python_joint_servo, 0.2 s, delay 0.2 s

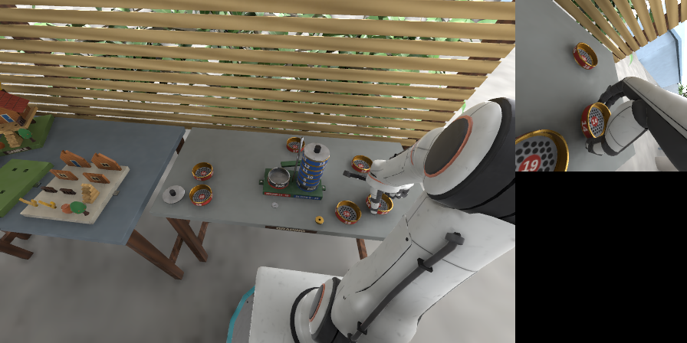R joints 23 12 133 -96 22 84, 494 -267 37, -15 -23 -96, 83 -56 0, 84, tips 21 12 177, 34 117 178, 9 118 178, -14 58 84, -30 58 75. Torso joints 475. Base. Camera 17 165 736, 63 8 -77, 12 -99 0
arm.servo_j([0.408, 0.201, 2.317, -1.680, 0.385, 1.471])
arm.gripper.move(0.084)
arm.move_thumb(0.021, 0.012, 0.177)
arm.move_index(0.034, 0.117, 0.178)
arm.move_middle(0.009, 0.118, 0.178)
arm.move_ring(-0.014, 0.058, 0.084)
arm.move_little(-0.030, 0.058, 0.075)
torso.move(0.475)
base.move(0.000, 0.000, 0.000)

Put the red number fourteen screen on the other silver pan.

arm.servo_j([0.277, 0.022, 2.392, -1.380, 0.515, 1.209])
arm.gripper.move(0.069)
arm.move_thumb(0.023, 0.041, 0.174)
arm.move_index(0.032, 0.102, 0.177)
arm.move_middle(0.009, 0.103, 0.176)
arm.move_ring(-0.015, 0.059, 0.080)
arm.move_little(-0.030, 0.059, 0.073)
